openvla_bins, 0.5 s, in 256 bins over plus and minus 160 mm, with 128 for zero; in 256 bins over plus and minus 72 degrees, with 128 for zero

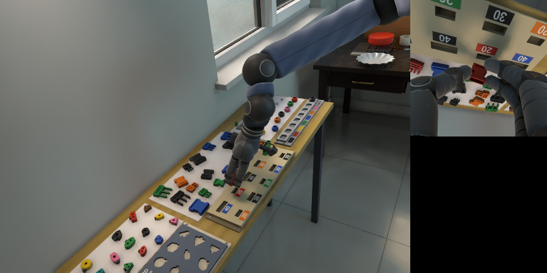R 98 123 953, -17 76 63, -39 54 -75, 20, tips 0 -22 176, 15 18 177, -15 22 178. Base. Camera 691, -16 -84 -53

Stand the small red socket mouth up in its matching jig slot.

132 137 125 135 123 121 7 128 128 128 128 128 128 128 128 128 128 128 128
